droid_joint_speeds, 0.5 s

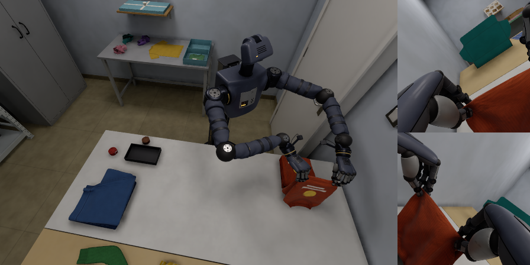R joints 80 24 -89 103 15 -80 90, 637 -20 1038, 48 5 -87, 88 -5 48, 0, tips 17 37 125, 21 54 127, 2 51 126, -13 47 122, -28 49 109. L joints 85 36 -92 72 106 -19 -15, 734 101 1038, 33 -36 -87, -69 54 -49, 1, tips 15 -37 125, 22 -54 127, 2 -53 127, -13 -47 122, -28 -48 109. Torso joints 716. Base. Camera 728 -700 1908, -54 32 -78, 49 87 2

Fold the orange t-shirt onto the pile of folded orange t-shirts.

[-0.06, -0.14, -0.06, 0.15, -0.04, -0.21, 0.12, 1.00, 0.000, 0.000, 0.000, 0.000, 0.000, 0.000, 0.000, 0.000, 0.000, 0.000, 0.000, 0.000, 0.000, 0.000, 0.000, 0.13, 0.31, -0.30, 0.42, -0.31, 0.17, 0.43, 1.00, 0.000, 0.000, 0.000, 0.000, 0.000, 0.000, 0.000, 0.000, 0.000, 0.000, 0.000, 0.000, 0.000, 0.000, 0.000, 0.002, 0.000, 0.000, 0.000]
